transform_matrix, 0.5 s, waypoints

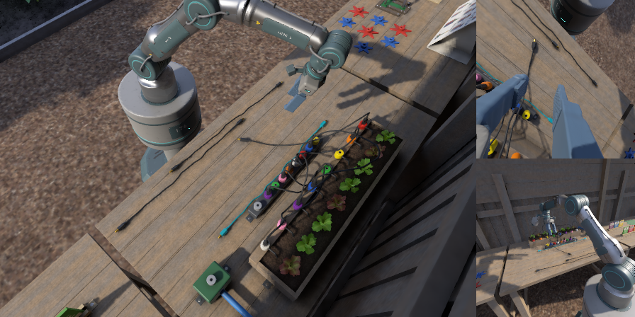R 550 239 223, -36 -5 -93, -51 85 15, 48. Base. Camera 944 -373 987, -38 34 -86, 68 73 -1
matrix: -0.780 -0.509 -0.365 0.550 -0.528 0.847 -0.052 0.239 0.336 0.152 -0.930 0.223; gripper: 0.048
base: 0.000 0.000 0.000

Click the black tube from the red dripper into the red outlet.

matrix: -0.403 -0.634 -0.660 0.471 -0.474 0.762 -0.442 0.127 0.783 0.135 -0.607 0.098
